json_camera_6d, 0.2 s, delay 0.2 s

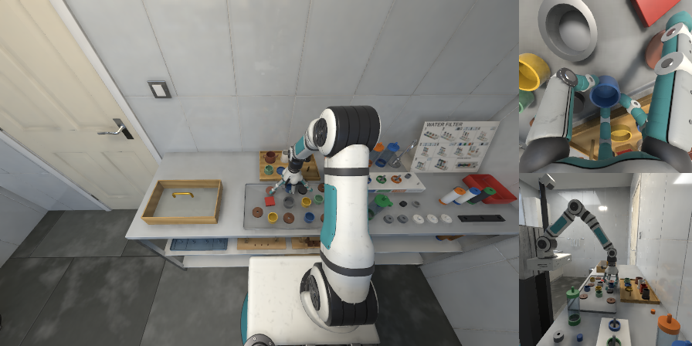R 167 77 955, 0 64 77, -7 -77 64, 42, tips 0 -30 146, 107 -35 134, 17 23 146, -17 23 146, -108 -35 134. Base. Camera 820, 0 -64 -77
{"arm": {"position": [0.167, 0.077, 0.955], "rotation": [-0.998, 0.050, -0.044, -0.067, -0.767, 0.639], "gripper": 0.042, "thumb": [0.000, -0.030, 0.146], "index": [0.107, -0.035, 0.134], "middle": [0.017, 0.023, 0.146], "ring": [-0.017, 0.023, 0.146], "little": [-0.108, -0.035, 0.134]}, "base": [0.000, 0.000, 0.000]}

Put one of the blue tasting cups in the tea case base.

{"arm": {"position": [0.167, 0.072, 0.952], "rotation": [-0.997, 0.053, -0.047, -0.071, -0.766, 0.639], "gripper": 0.027, "thumb": [0.000, -0.015, 0.139], "index": [0.098, -0.032, 0.141], "middle": [0.009, 0.013, 0.140], "ring": [-0.009, 0.013, 0.140], "little": [-0.101, -0.032, 0.140]}, "base": [0.000, 0.000, 0.000]}
